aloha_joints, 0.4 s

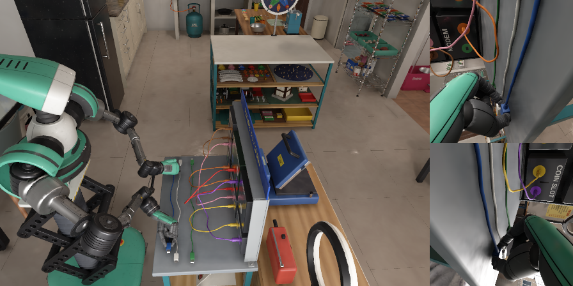R joints 77 36 -114 109 17 -104 70, 438 -223 793, 2 -77 -64, 100 2 0, 3, tips 15 34 124, 16 60 125, 7 44 68, -10 40 60, -20 39 54. L joints 41 35 -75 108 -13 -107 44, 434 207 793, 2 77 -64, -100 2 0, 2, tips 15 -35 124, 15 -61 126, 6 -43 69, -10 -40 61, -21 -40 55. Torso joints 263. Base. Camera 566 -889 1840, 5 78 -62, 100 -6 2
[0.719, 0.617, -1.315, 1.894, -0.223, -1.876, 0.761, 0.02, 0.015, -0.035, 0.124, 0.015, -0.061, 0.126, 0.006, -0.043, 0.069, -0.010, -0.040, 0.061, -0.021, -0.040, 0.055, 1.343, 0.623, -1.995, 1.911, 0.293, -1.823, 1.223, 0.03, 0.015, 0.034, 0.124, 0.016, 0.060, 0.125, 0.007, 0.044, 0.068, -0.010, 0.040, 0.060, -0.020, 0.039, 0.054, 0.263, 0.000, 0.000, 0.000]

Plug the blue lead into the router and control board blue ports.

[0.780, 0.735, -1.308, 2.087, -0.180, -1.810, 0.629, 0.00, 0.016, -0.047, 0.120, 0.017, -0.047, 0.121, 0.006, -0.044, 0.065, -0.010, -0.040, 0.057, -0.021, -0.041, 0.052, 1.484, 0.690, -2.008, 2.084, 0.304, -1.804, 1.115, 0.00, 0.016, 0.046, 0.121, 0.018, 0.047, 0.121, 0.007, 0.044, 0.063, -0.010, 0.041, 0.057, -0.021, 0.040, 0.052, 0.263, 0.000, 0.000, 0.000]
